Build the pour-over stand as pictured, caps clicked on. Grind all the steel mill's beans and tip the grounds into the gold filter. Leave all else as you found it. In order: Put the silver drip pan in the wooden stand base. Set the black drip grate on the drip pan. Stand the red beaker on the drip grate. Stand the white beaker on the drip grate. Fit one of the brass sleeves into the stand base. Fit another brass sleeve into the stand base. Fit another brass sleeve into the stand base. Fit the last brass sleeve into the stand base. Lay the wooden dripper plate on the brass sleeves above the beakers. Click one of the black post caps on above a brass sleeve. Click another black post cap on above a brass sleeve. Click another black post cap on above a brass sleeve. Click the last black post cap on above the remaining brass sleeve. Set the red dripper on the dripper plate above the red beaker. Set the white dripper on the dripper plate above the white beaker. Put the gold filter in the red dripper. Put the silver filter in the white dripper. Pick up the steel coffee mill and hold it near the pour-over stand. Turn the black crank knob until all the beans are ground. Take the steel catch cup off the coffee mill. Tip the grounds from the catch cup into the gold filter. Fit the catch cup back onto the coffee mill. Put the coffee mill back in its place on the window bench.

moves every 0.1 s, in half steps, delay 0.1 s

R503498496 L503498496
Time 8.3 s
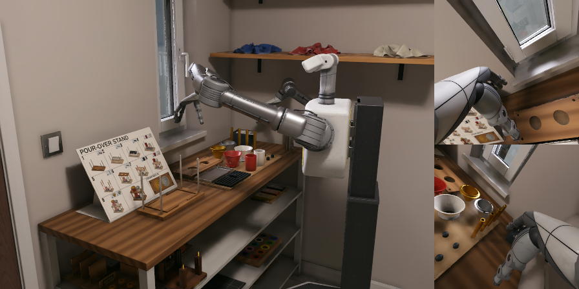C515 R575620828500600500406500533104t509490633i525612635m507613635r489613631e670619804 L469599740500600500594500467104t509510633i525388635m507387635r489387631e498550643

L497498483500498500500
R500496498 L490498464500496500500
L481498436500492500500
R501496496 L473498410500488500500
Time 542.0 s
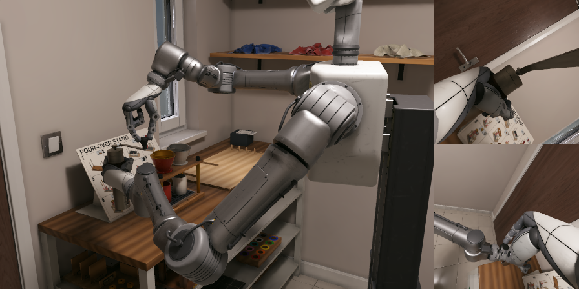C515 R441563524508600497407506463007t516533634i517565635m507548568r489547560e501533608 L423590566499482598600509503000t518459621i522455600m506467592r491472580e489602440

R335510481t499518494i502489496 Lt510454477
R341510527t499519494i502486495 Lt510453475
R361510565t499519494e483484422 Lt509457478
R383510587t499519494e490468429 Lt509455477e496496501
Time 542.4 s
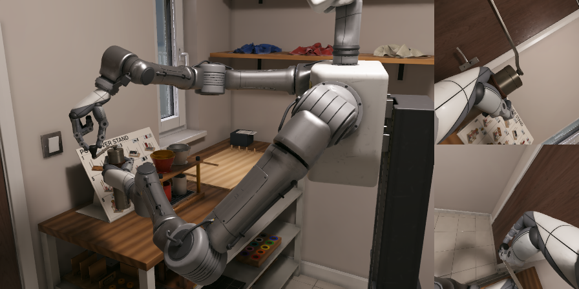C515 R408566521509600496407507463007t516534634i517566635m507548568r489547560e495530586 L424590566498482598600509503000t518459621i522455600m506467592r491472580e489602440

R421508592t499518494e493472450 Lt510454476
R454502587t499518494 Lt510453475
R469500584t499518494 Lt509457478
R473502585t499518494 Lt509455477
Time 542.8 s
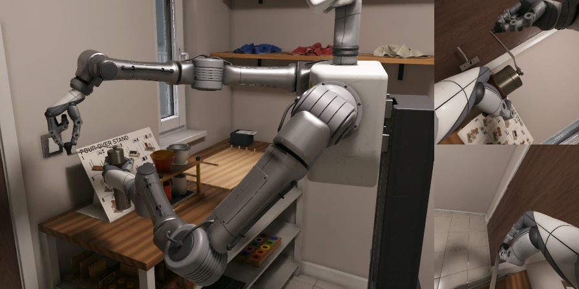C515 R393567536508600496407506463007t516534634i517566635m507548568r489547560e495525580 L424590566498482598600508504000t518459621i522455600m506467592r491472580e489602440

R488504601t499518494 Lt510454477
R508504627t499519494 Lt510453475
R531504646t499519494i502487496 Lt509457478
R558500634t499519494 Lt509455477
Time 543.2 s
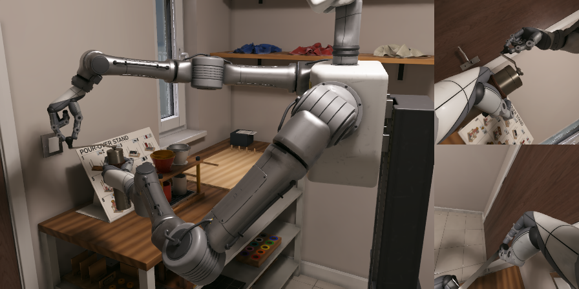C515 R389568559507600496407505463007t516533634i517565635m507548568r489547560e496527592 L423590566498482598600507503000t518459621i522454600m506467592r491472580e487600439

R576496619t499519494 Lt510454476r500483470
R596494598t499519494i502486495 Lt510453475
R628492581t499518494 Lt509457478
R654492558t499518494e604520646 Lt509455477
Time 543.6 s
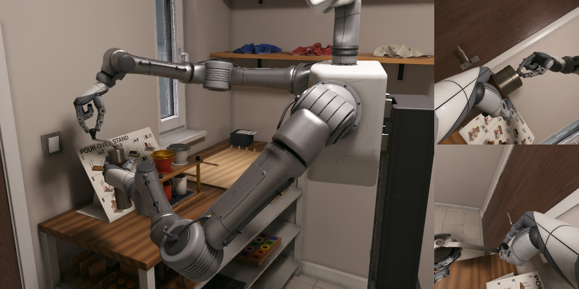C515 R405567581506600496407504463006t516535634i517566635m507548568r489547560e511533626 L424590567498484599600508503000t518459621i522455600m506467592r491472580e487599439

R673490520t499517494e606508624 Lt510454477
R674490478t499516494i503483494e591502591 Lt510453475m500489465
R660490431t499516494 Lt509457478r501483470
R635490390t498516494 Lt509455477
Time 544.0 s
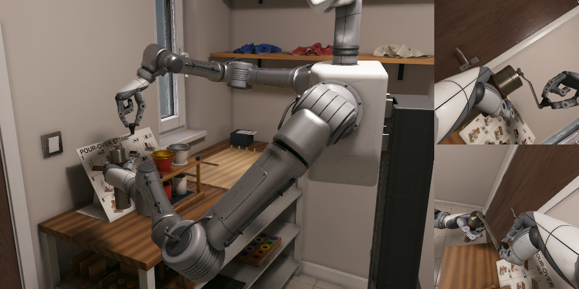C515 R434565584504600496407502464006t516536633i517567635m507548568r489547560e527534644 L424590567498484599599510503000t518459621i522455600m506467592r491472580e488600439

R599492355t499516494 Lt510454476
R560494334t499517495 Lt510453475
R515496324t499518494i501485495 Lt509457479
R469498328t499518494i501486495 Lt509455478
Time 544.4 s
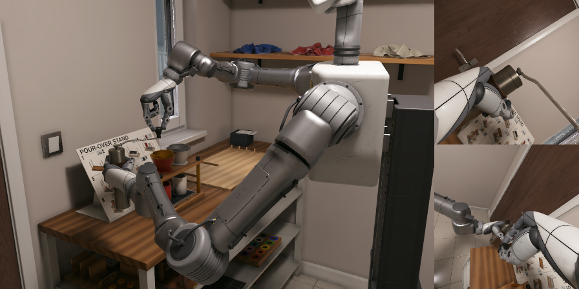C515 R455563557506600496407504464007t516534634i518566635m507548568r489547560e523534641 L424590566498483598599511504000t518459621i522455600m506467592r491472580e489602440

R426500347t499519494 Lt510454476i498498457
R390504375t499519494i502487496e419488362 Lt510453475
R359506412t499519494 Lt509456478
R341508458t499519494 Lt509455477
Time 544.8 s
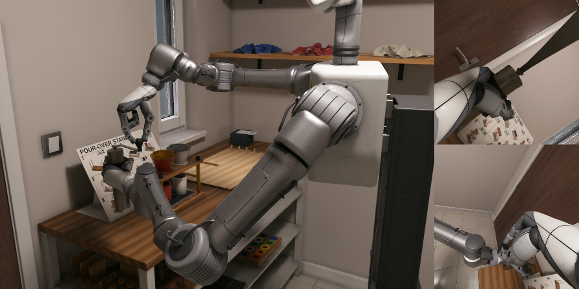C515 R438564522508600497407506463007t516533634i517565635m507548568r489547560e500530606 L423590566499482598600509503000t518459621i522455600m506467592r491472580e489602440

R333512505t499519493 Lt510454476i499498457
R343512547t499519494e480482409 Lt510453475
R374510579t499518494 Lt509456478e494494501
R399506598t499518494 Lt509455477
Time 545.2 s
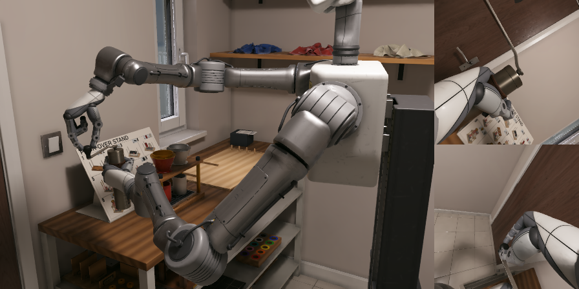C515 R408566521509600496408507463006t516534634i517566635m507548568r489547560e496528588 L424590566498482598600508503000t518459621i522455600m506467592r491472580e489602440

R430506599t499518494i503485495 Lt510454476
R459502592t499518494 Lt510453475
R478504588t499518494 Lt509457478
R484502589t499518494 Lt509455477
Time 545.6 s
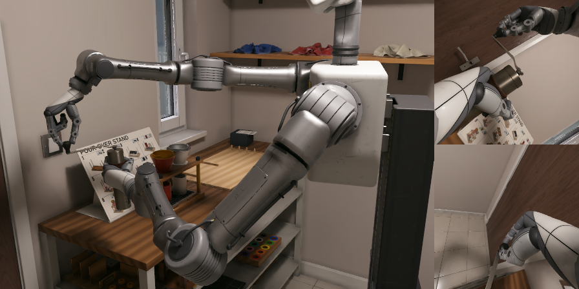C515 R390567541508600496407505463006t516534634i518566635m507548568r489547560e494525578 L424590566498482598600508504000t518459621i522454600m506467592r491472580e489602440

R493504586t499518494 Lt510454477
R508502581t499518494i501487495 Lt510453475
R523500577t500519494 Lt509457478
R530500582t499519494 Lt509455477m499489465
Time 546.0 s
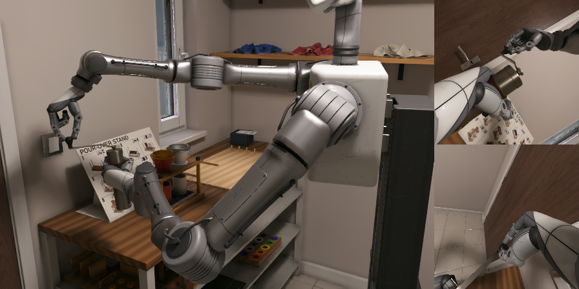C515 R388568556507600496407505463007t516533634i518565635m507548568r489547560e495526586 L423590566499483598600507503000t518459621i522454600m506467592r491472580e487600439

R532500583t500519494 Lt510454476
R540500582t499519494 Lt510453475
R566496587t499518494e542536617 Lt509457478e506510511
R595496596t499518494e560540641 Lt509455477
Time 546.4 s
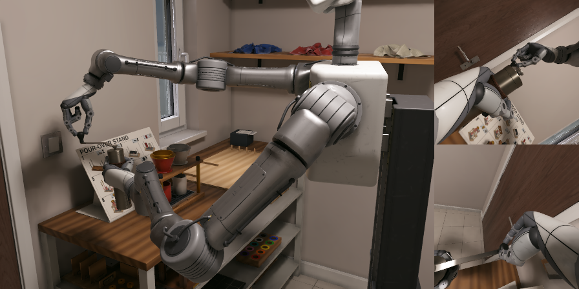C515 R395567571506600496407505463007t516534634i517566635m507548568r489547560e501531608 L424591566498484599600507503000t518459621i522454600m506467592r491472580e487599439

R628494590t499518494i502485495e583538651 Lt510454477
R658492569t499517494e604530648 Lt510453475
R676490525t499517494e608524627 Lt509457478
R676488478t499516495e593514594 Lt509455477
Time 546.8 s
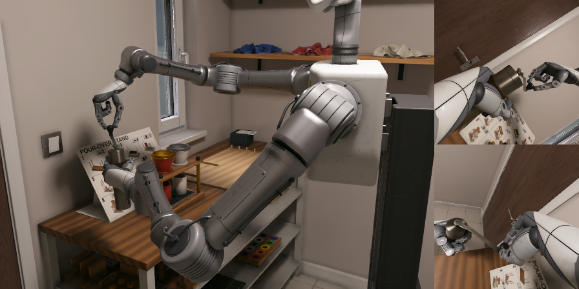C515 R421566586505600496407503463006t516536633i517567635m507548568r489547560e522538639 L424591567498485599600509503000t518459621i522455600m506467592r491472580e487600439

R659490429t499516495 Lt510454476
R636490388t499516495 Lt510453475
R598494357t499516495 Lt509457479
R561496336t499516494 Lt509455478
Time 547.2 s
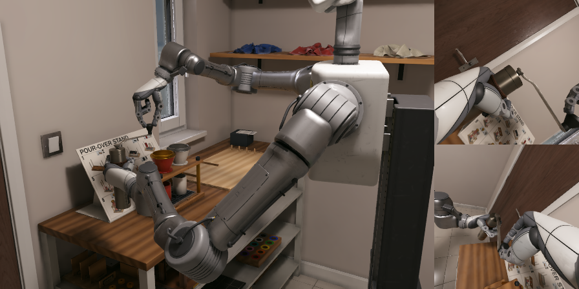C515 R451563570505600496407503464006t516535633i517567635m507548568r489547560e527539644 L424590566498483599599511504000t518459621i522455600m506467592r491472580e489602440

R514496328t499517494 Lt510454476m500489465
R469498328t499518494 Lt510453475
R424500346t499519494i502487496 Lt509456478r501483470
R388504373t499519494 Lt509455477
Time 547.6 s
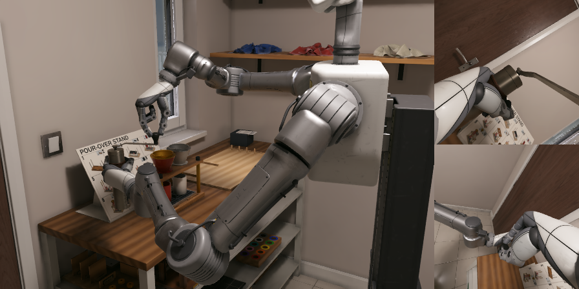C515 R453563539507600496407505463007t516533634i517565635m507548568r489547560e511538626 L424590566498482598599510504000t518459621i522454600m506467592r491472580e489602440

R359506414t499519494 Lt510454476
R341508456t499520493e456478383 Lt510453475
R343510505t499519493 Lt509457478
R352510545t499519493 Lt509455477
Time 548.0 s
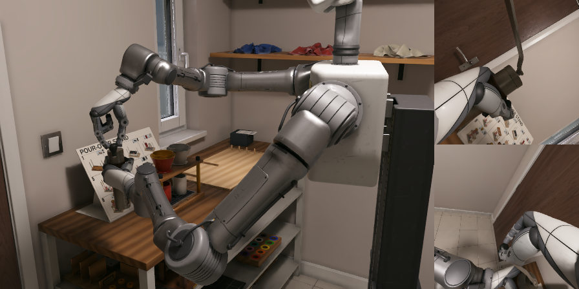C515 R425564518509600497407507463007t516534634i517565635m507548568r489547560e498533598 L424590566498482598600509503000t518459621i522455600m506467592r491472580e489602440

R373510573t499518494e486480429 Lt510454477
R403508590t499518494i503486495e493478448 Lt510453475e494494501
R425504601t499518494 Lt509457478
R445506616t498518494 Lt509455477
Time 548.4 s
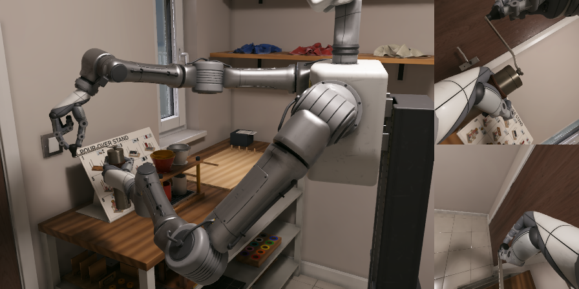C515 R396567531508600496407506463006t516534633i518566635m507548568r489547560e494527580 L424590566498482598600508503000t518459621i522454600m506467592r491472580e489602440

R466504644t499518494 Lt510454476
R491506657t499518494 Lt510453475
R520504640t499518494i501486495 Lt509457478
R541500611t499518494 Lt509455477
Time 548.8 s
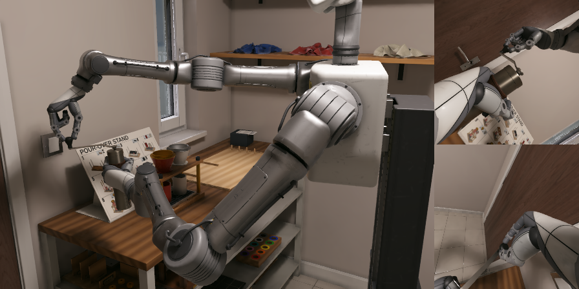C515 R388567555507600496407505463006t516534634i518565635m507548568r489547560e495526582 L423590566498482598600507503000t518459621i522454600m506467592r491472580e488601440

R552498598t499518494 Lt510454477
R571496592t499519494 Lt510453475m499489465
R600496587t499518494 Lt509457478
R620494578t499518494 Lt509455477
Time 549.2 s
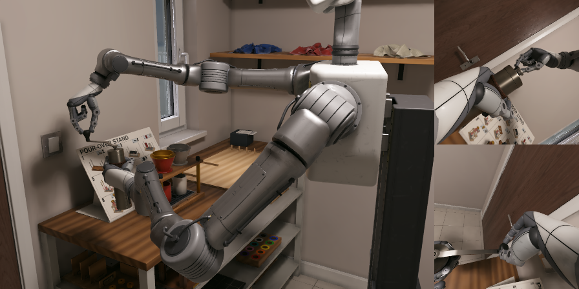C515 R397567575506600496407504463006t516534633i517566635m507548568r489547560e502532610 L424590567498484599600507503000t518459621i522454600m506467592r491472580e487600439

R619494551t499517494e576522611 Lt510454476
R597496523t499517495e556510573 Lt510453475
R556500506t498516495 Lt509457478
R522502500t499516495 Lt509455478
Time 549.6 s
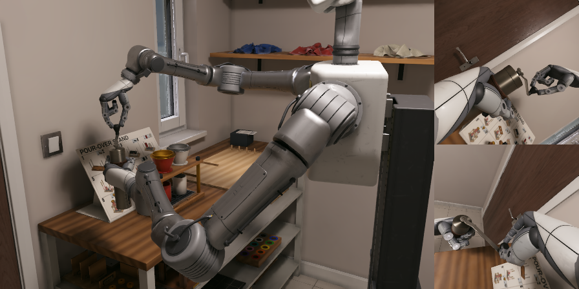C515 R421566586505600496407503463006t516536633i517567635m507548568r489547560e518537635 L425590567498485599599510503000t518459621i522455600m506467592r491472580e488600439

Rt498516495 Lt510454477
Rt498516495 Lt510453475
Rt498516495 Lt509456478
Rt498516495 Lt510455477m500489465
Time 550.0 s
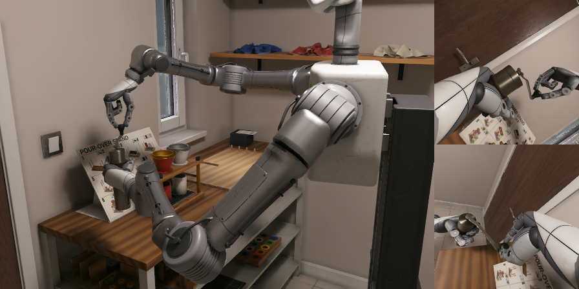C515 R421566585506600496407504463006t516536633i517567635m507548568r489547560e518537635 L424591566498484599599510504000t518459621i522455600m506467592r491472580e488600439

Rt498516494 Lt510454476
Rt498516494 Lt510453475
Rt498516494 Lt509456478
Rt498513496i502487496 Lt509455477
